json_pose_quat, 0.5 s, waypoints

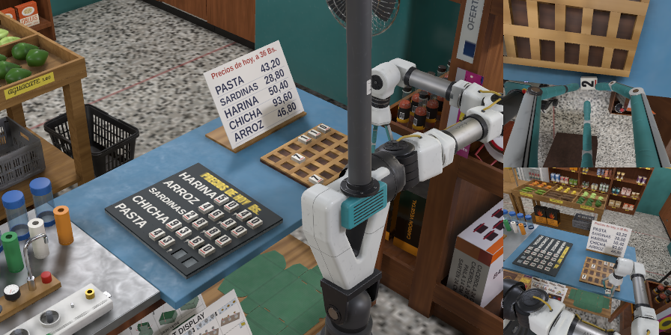R 365 -519 44, 0 1 -100, -35 -94 -1, 38, tips 0 -26 199, 22 13 199, -22 13 199. Base. Camera -830 1106 1383, 60 -56 -57, -67 -74 1
{"arm": {"position": [0.365, -0.519, 0.044], "rotation": [0.003, -0.984, 0.178, 0.000], "gripper": 0.038, "thumb": [0.000, -0.026, 0.199], "index": [0.022, 0.013, 0.199], "middle": [-0.022, 0.013, 0.199]}, "base": [0.000, 0.000, 0.000]}

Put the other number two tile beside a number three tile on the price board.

{"arm": {"position": [0.364, -0.525, 0.037], "rotation": [0.000, -0.985, 0.171, -0.001], "gripper": 0.039, "thumb": [0.000, -0.026, 0.200]}}
